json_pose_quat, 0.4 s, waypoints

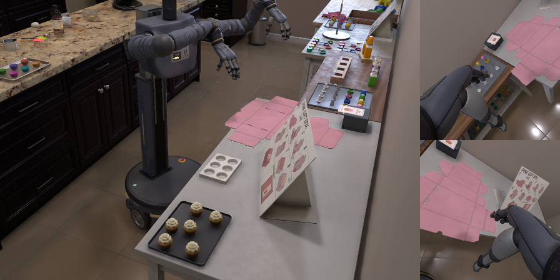R 442 4 231, 0 0 -100, 100 0 0, 96, tips 15 -12 123, 21 106 124, 4 106 125, -13 107 122, -28 104 102. L 385 443 303, 0 0 -100, -100 0 0, 96, tips 15 12 123, 21 -106 124, 4 -106 125, -13 -107 122, -28 -104 102. Base. Camera 1628 -1382 964, -58 63 -52, 72 69 3
{"right": {"position": [0.442, 0.004, 0.231], "rotation": [0.001, -0.707, -0.707, 0.001], "gripper": 0.096, "thumb": [0.015, -0.012, 0.123], "index": [0.021, 0.106, 0.124], "middle": [0.004, 0.106, 0.125], "ring": [-0.013, 0.107, 0.122], "little": [-0.028, 0.104, 0.102]}, "left": {"position": [0.385, 0.443, 0.303], "rotation": [0.001, 0.707, -0.707, 0.000], "gripper": 0.096, "thumb": [0.015, 0.012, 0.123], "index": [0.021, -0.106, 0.124], "middle": [0.004, -0.106, 0.125], "ring": [-0.013, -0.107, 0.122], "little": [-0.028, -0.104, 0.102]}, "base": [0.000, 0.000, 0.000]}

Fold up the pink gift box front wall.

{"right": {"position": [0.441, 0.005, 0.232], "rotation": [0.000, -0.707, -0.707, 0.000]}, "left": {"position": [0.384, 0.444, 0.302]}, "base": [0.056, 0.005, 0.172]}
